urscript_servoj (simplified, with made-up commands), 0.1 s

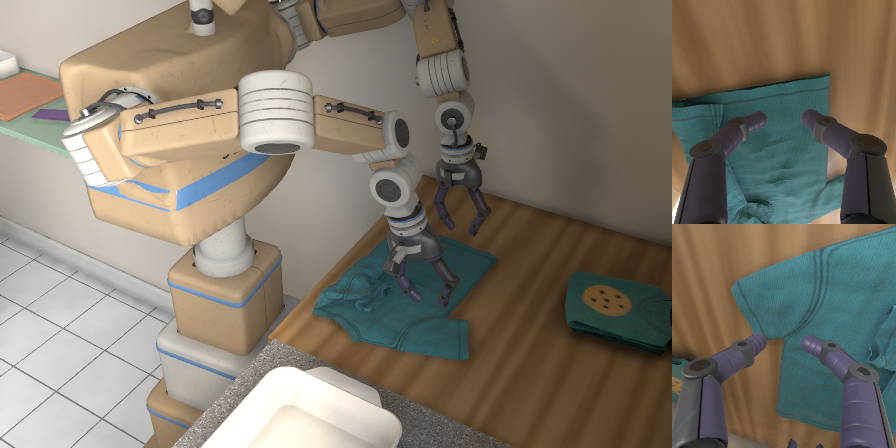R joints 114 1 -126 90 -50 7 9, 471 -80 970, 28 7 -96, -95 17 -26, 32, tips 0 -24 146, 0 24 146. L joints 113 10 -124 90 -57 12 -26, 462 148 966, 17 -1 -99, 95 -28 16, 32, tips 0 25 146, 0 -24 147. Torso joints 541. Base. Camera 679 -906 1720, -34 74 -58, 91 42 0
right: servoj([1.9941, 0.0158, -2.1960, 1.5669, -0.8770, 0.1258, 0.1603])
right: rq_move(191)
right: set_thumb([0.000, -0.024, 0.146])
right: set_index([0.000, 0.024, 0.146])
left: servoj([1.9666, 0.1680, -2.1669, 1.5724, -0.9964, 0.2092, -0.4487])
left: rq_move(190)
left: set_thumb([0.000, 0.025, 0.146])
left: set_index([0.000, -0.024, 0.147])
set_torso([0.541])
set_base([0.000, 0.000, 0.0000])

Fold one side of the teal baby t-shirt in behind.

right: servoj([1.9700, 0.0723, -2.1924, 1.5581, -0.8362, 0.1254, 0.1442])
right: set_thumb([0.000, -0.025, 0.146])
right: set_index([0.000, 0.025, 0.146])
left: servoj([1.9552, 0.1753, -2.1623, 1.5425, -0.9896, 0.2264, -0.4441])
left: set_index([0.000, -0.025, 0.146])
